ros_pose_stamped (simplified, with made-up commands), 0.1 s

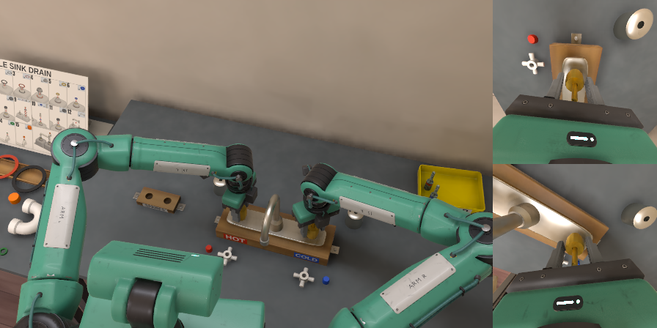R 490 -264 82, 1 1 -100, 46 -89 -1, 42. L 534 -68 84, 0 1 -100, 94 -34 0, 43. Base. Camera -222 -188 1260, 61 8 -79, 9 -100 -3
right_pose: {position: {x: 0.4899, y: -0.2640, z: 0.0823}, orientation: {x: -0.971, y: -0.237, z: -0.004, w: 0.004}}
right_gripper: {position: 0.0422}
left_pose: {position: {x: 0.5339, y: -0.0681, z: 0.0836}, orientation: {x: -0.818, y: -0.576, z: -0.004, w: 0.005}}
left_gripper: {position: 0.0429}
base: {forward: 0.0000, left: 0.0000, turn_left: 0.000}

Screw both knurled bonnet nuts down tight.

right_pose: {position: {x: 0.4900, y: -0.2639, z: 0.0822}, orientation: {x: -0.941, y: -0.337, z: -0.003, w: 0.005}}
right_gripper: {position: 0.0022}
left_pose: {position: {x: 0.5339, y: -0.0679, z: 0.0837}, orientation: {x: -0.753, y: -0.658, z: -0.007, w: 0.003}}
left_gripper: {position: 0.0029}
